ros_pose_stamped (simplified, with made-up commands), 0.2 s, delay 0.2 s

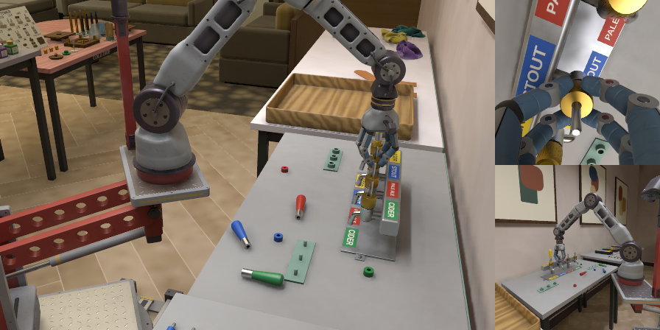R 839 -235 129, 0 0 -100, -98 21 0, 6, tips 19 -11 145, 18 11 146, -18 10 146, -18 -11 145. Base. Camera 129 -1254 700, 29 85 -45, 95 -31 2
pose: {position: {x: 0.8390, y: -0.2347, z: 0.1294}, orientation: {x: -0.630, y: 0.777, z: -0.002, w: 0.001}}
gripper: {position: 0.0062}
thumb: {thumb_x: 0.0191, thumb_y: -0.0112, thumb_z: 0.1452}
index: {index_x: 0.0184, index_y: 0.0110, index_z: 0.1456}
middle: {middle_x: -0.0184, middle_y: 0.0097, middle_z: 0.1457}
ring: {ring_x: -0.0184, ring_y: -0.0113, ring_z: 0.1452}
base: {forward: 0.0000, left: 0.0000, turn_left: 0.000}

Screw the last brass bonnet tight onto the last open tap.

pose: {position: {x: 0.8402, y: -0.2355, z: 0.1283}, orientation: {x: -0.636, y: 0.772, z: -0.002, w: 0.001}}
gripper: {position: 0.0151}
thumb: {thumb_x: 0.0183, thumb_y: -0.0185, thumb_z: 0.1453}
index: {index_x: 0.0184, index_y: 0.0175, index_z: 0.1457}
middle: {middle_x: -0.0184, middle_y: 0.0169, middle_z: 0.1457}
ring: {ring_x: -0.0184, ring_y: -0.0180, ring_z: 0.1453}
